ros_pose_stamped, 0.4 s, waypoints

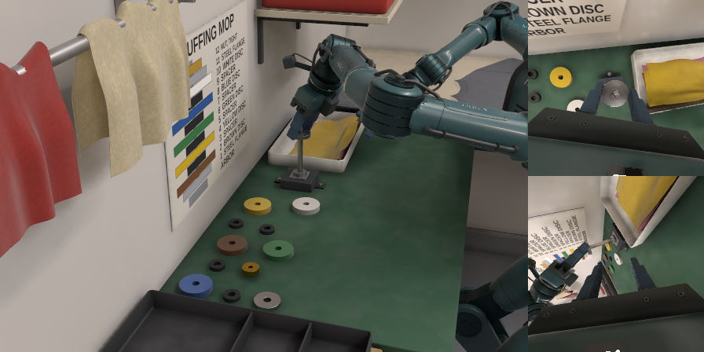R 448 -122 113, 59 66 -46, -31 -35 -89, 50. L 573 3 133, 41 -15 -90, -34 -94 0, 45. Base. Camera 229 1330 700, 28 -85 -44, -95 -30 -1
right_pose: {position: {x: 0.4480, y: -0.1223, z: 0.1129}, orientation: {x: -0.799, y: 0.305, z: -0.185, w: 0.484}}
right_gripper: {position: 0.0503}
left_pose: {position: {x: 0.5733, y: 0.0033, z: 0.1334}, orientation: {x: 0.960, y: -0.170, z: 0.220, w: 0.039}}
left_gripper: {position: 0.0451}
base: {forward: 0.0000, left: 0.0000, turn_left: 0.000}

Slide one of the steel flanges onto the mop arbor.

left_pose: {position: {x: 0.5728, y: 0.0031, z: 0.1011}, orientation: {x: 0.960, y: -0.170, z: 0.220, w: 0.039}}
left_gripper: {position: 0.0403}
base: {forward: -0.0001, left: -0.0002, turn_left: 0.000}
